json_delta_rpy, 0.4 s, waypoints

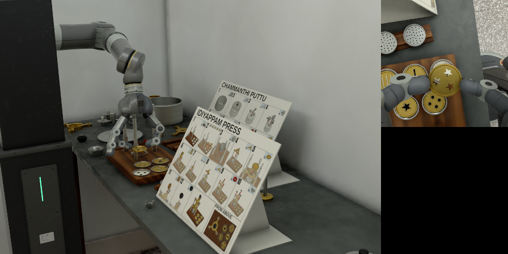R -261 -304 896, -33 8 -94, 21 98 1, 40, tips 0 -32 158, 30 94 177, 0 31 160, -30 95 176. Base. Camera -1766 257 1437, 86 -43 -29, -45 -89 -3

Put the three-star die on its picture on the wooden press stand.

{"arm": {"position": {"x": -0.2, "y": 1.0, "z": -58.3}, "rotation": {"roll": 0.0, "pitch": 0.1, "yaw": 0.0}, "grip": 0.17, "thumb": {"thumb_x": 0.0, "thumb_y": 6.2, "thumb_z": -2.1}, "index": {"index_x": 0.0, "index_y": -0.1, "index_z": 0.1}, "middle": {"middle_x": 0.0, "middle_y": -10.1, "middle_z": -3.4}, "ring": {"ring_x": 0.0, "ring_y": 0.0, "ring_z": -0.1}}, "base": {"forward": -0.2, "left": 0.0, "turn_left": 0.0}}
